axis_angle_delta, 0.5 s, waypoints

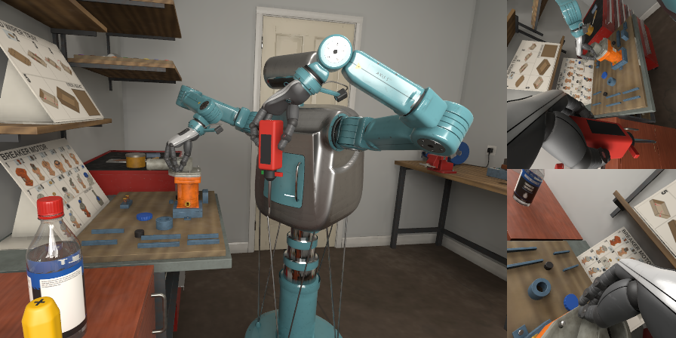R 464 -175 197, 6 -7 -100, 98 -16 7, 0, tips 16 38 124, 24 51 126, 6 56 125. L 459 270 325, 35 8 -93, -23 97 0, 36, tips 15 -20 124, 21 -72 126, 4 -72 126. Base. Camera 916 751 392, -64 -75 -19, -76 64 3

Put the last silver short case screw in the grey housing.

right position: 0.0 0.0 0.0; gripper: 1.1; thumb: 0.0 -0.5 0.0; index: 0.0 0.8 0.0; middle: 0.0 0.6 0.0
left position: 0.0 0.0 0.1; gripper: 2.1; thumb: 0.1 -2.6 -0.7; index: -0.1 1.9 -0.6; middle: 0.0 0.7 -0.2
base: 0.0 0.0 0.0
